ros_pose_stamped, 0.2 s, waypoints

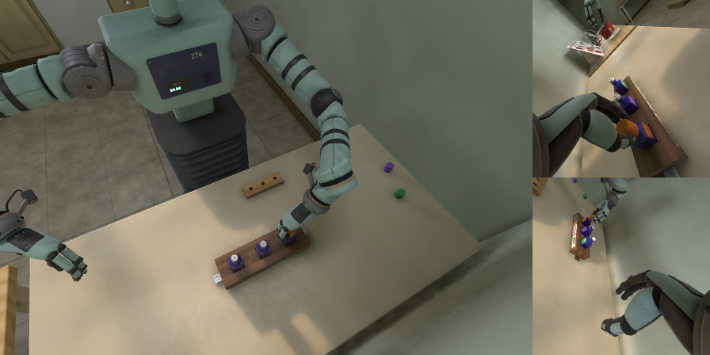R 467 -389 208, 38 -4 -92, 66 71 24, 45, tips 13 10 105, 21 67 105, 5 68 105. L 565 75 105, 0 2 -100, -16 99 2, 19, tips 13 -24 104, 20 -55 106, 5 -55 105. Base. Camera 750 -101 724, -48 26 -83, 46 89 1
right_pose: {position: {x: 0.4665, y: -0.3894, z: 0.2077}, orientation: {x: 0.376, y: 0.906, z: 0.055, w: 0.188}}
right_gripper: {position: 0.0447}
right_thumb: {thumb_x: 0.0129, thumb_y: 0.0104, thumb_z: 0.1045}
right_index: {index_x: 0.0205, index_y: 0.0674, index_z: 0.1049}
right_middle: {middle_x: 0.0049, middle_y: 0.0679, middle_z: 0.1053}
left_pose: {position: {x: 0.5653, y: 0.0754, z: 0.1050}, orientation: {x: -0.078, y: 0.997, z: 0.008, w: 0.000}}
left_gripper: {position: 0.0186}
left_thumb: {thumb_x: 0.0130, thumb_y: -0.0235, thumb_z: 0.1044}
left_index: {index_x: 0.0203, index_y: -0.0547, index_z: 0.1056}
left_middle: {middle_x: 0.0048, middle_y: -0.0549, middle_z: 0.1051}
base: {forward: 0.0000, left: 0.0000, turn_left: 0.000}

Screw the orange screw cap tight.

right_pose: {position: {x: 0.4665, y: -0.3899, z: 0.2075}, orientation: {x: 0.376, y: 0.906, z: 0.055, w: 0.188}}
right_gripper: {position: 0.0442}
right_thumb: {thumb_x: 0.0122, thumb_y: 0.0108, thumb_z: 0.1045}
right_index: {index_x: 0.0204, index_y: 0.0670, index_z: 0.1056}
right_middle: {middle_x: 0.0049, middle_y: 0.0681, middle_z: 0.1053}
left_pose: {position: {x: 0.5650, y: 0.0744, z: 0.1053}, orientation: {x: 0.159, y: 0.987, z: 0.004, w: 0.000}}
left_gripper: {position: 0.0048}
left_thumb: {thumb_x: 0.0130, thumb_y: -0.0260, thumb_z: 0.1039}
left_index: {index_x: 0.0198, index_y: -0.0536, index_z: 0.1051}
left_middle: {middle_x: 0.0048, middle_y: -0.0539, middle_z: 0.1046}
base: {forward: 0.0007, left: -0.0006, turn_left: -0.001}
